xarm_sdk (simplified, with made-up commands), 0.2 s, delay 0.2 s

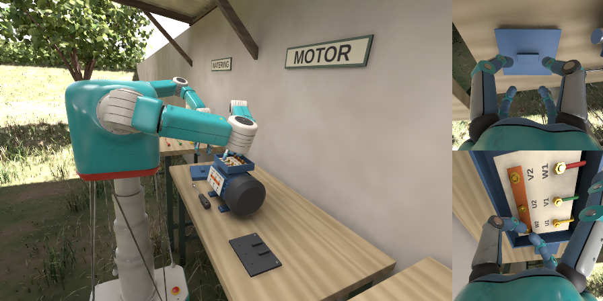R 460 -53 964, -1 0 -100, -62 79 0, 9, tips 0 -11 112, 98 0 107, 0 12 112, -98 0 107. L 383 214 895, 1 0 -100, 63 -78 1, 64, tips 0 38 123, 38 0 123, 0 -39 123, -38 0 123. Base. Camera 81 -885 1291, 35 88 -32, 93 -36 5
right.set_servo_cartesian([459.7, -53.5, 963.8, 179.8, -0.3, -141.7])
right.set_gripper_position(63)
right.move_thumb(0.0, -10.9, 111.8)
right.move_index(97.6, 0.0, 106.7)
right.move_middle(0.0, 11.9, 111.6)
right.move_ring(-97.9, 0.0, 106.5)
left.set_servo_cartesian([382.8, 213.7, 895.3, 179.5, -0.3, 38.9])
left.set_gripper_position(429)
left.move_thumb(0.0, 38.5, 123.4)
left.move_index(38.3, 0.0, 123.2)
left.move_middle(0.0, -38.5, 123.2)
left.move_ring(-38.3, 0.0, 123.1)
base.move(0.0, 0.0, 0.0)

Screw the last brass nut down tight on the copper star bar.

right.set_servo_cartesian([459.9, -52.8, 964.7, 180.2, 0.3, -90.2])
right.set_gripper_position(102)
right.move_thumb(0.0, -13.7, 111.7)
right.move_index(96.6, 0.0, 107.7)
right.move_middle(0.0, 14.9, 111.8)
right.move_ring(-96.0, 0.0, 108.6)
left.set_servo_cartesian([382.8, 213.8, 895.4, 179.5, -0.3, 39.0])
left.move_thumb(0.0, 38.3, 123.6)
left.move_index(38.9, 0.0, 123.5)
left.move_middle(0.0, -38.9, 123.6)
left.move_ring(-38.9, 0.0, 123.5)
